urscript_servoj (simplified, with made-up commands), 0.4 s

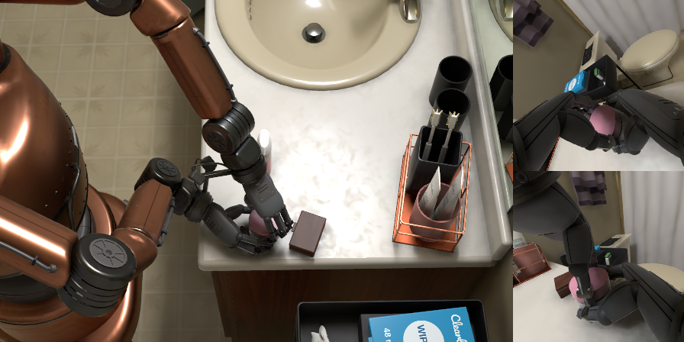R joints 32 96 34 100 2 -94 19, 557 -119 23, 85 22 -47, 26 -97 1, 52, tips 13 8 104, 20 72 105, 5 73 105, -8 36 47. L joints -13 76 5 76 -18 4 -25, 555 -119 53, 0 1 -100, -61 79 1, 54, tips 12 -9 106, 17 -75 107, 4 -76 105, -10 -77 102. Torso joints 217. Camera 561 -659 1312, -1 45 -89, 100 -1 -2
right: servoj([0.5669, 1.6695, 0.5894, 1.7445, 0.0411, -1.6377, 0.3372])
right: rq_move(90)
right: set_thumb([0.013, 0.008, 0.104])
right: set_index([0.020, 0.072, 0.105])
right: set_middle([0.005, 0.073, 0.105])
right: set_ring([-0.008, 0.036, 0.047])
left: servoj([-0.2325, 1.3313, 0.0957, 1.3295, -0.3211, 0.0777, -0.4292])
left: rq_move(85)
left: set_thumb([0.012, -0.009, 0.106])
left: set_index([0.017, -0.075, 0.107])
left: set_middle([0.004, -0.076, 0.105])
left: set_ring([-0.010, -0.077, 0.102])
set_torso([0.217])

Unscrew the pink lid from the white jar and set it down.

right: servoj([0.5671, 1.6691, 0.5896, 1.7476, 0.0398, -1.6406, 0.3375])
right: rq_move(139)
right: set_thumb([0.018, 0.057, 0.085])
right: set_index([0.018, 0.046, 0.100])
right: set_middle([0.005, 0.048, 0.099])
right: set_ring([-0.008, 0.035, 0.048])
left: servoj([-0.2793, 1.3277, 0.0387, 1.3449, -0.2799, 0.0417, -0.3756])
left: rq_move(132)
left: set_thumb([0.015, -0.048, 0.093])
left: set_index([0.017, -0.052, 0.104])
left: set_middle([0.003, -0.060, 0.103])
left: set_ring([-0.010, -0.074, 0.102])
